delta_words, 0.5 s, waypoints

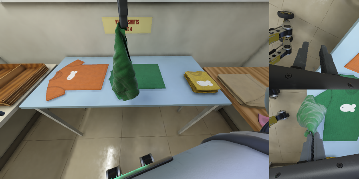R -32 66 321, -2 100 8, -28 -8 96, 2. L -425 260 111, 8 100 2, -26 0 96, 25. Base. Head -17 49. Camera 502, 0 75 66, 100 0 0

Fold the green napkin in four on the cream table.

R left 1 tipaway 0 close 2 L near 1 B500500651
